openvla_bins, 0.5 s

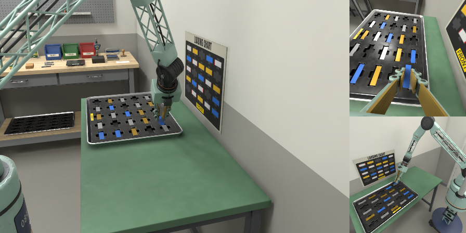R -69 -2 1458, -15 55 82, 97 -9 24, 21. Base. Camera 651, 0 -92 -39

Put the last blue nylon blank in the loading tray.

91 94 208 127 127 127 14 128 128 128
